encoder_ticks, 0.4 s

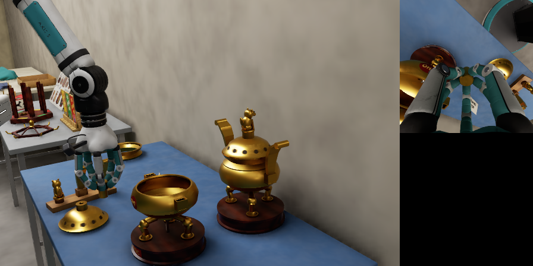R joints 20 28 120 0 32 -117, 482 -150 182, 0 0 -100, -13 99 0, 24, tips 0 -20 146, 19 -6 146, 12 17 146, -12 16 146, -19 -6 146. Torso joints 777. Base. Camera 674 -1169 587, 5 96 -28, 100 -7 -6
2272,2367,3414,2051,2410,714,24,0,-20,146,19,-6,146,12,17,146,-12,16,146,-19,-6,146,777,0,0,2048

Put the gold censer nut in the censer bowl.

2251,2390,3243,2049,2560,458,10,0,-8,140,2,-1,137,2,4,137,-1,2,137,-2,-1,136,777,0,0,2048
